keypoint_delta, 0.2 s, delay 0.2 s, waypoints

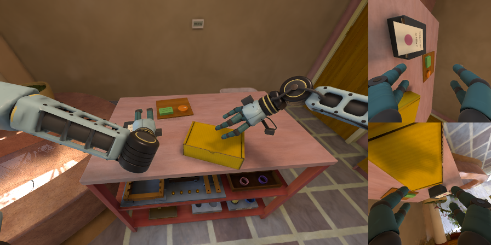R 148 343 375, -67 72 20, -47 -20 -86, 79, tips 19 -48 132, 19 48 131, -19 48 131, -19 -48 131. L -132 341 377, -17 45 88, -9 -89 44, 87, tips 18 51 131, 19 -52 131, -19 -50 131, -19 51 131. Base. Head 10 41. Camera 511, 0 66 75, 100 0 0

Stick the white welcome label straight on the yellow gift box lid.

R496498499500501497503504504t500500500i500500500m500500500r500500500 L496499500501499502502506496t500500500i500500500m500500500r500500500 B456553502
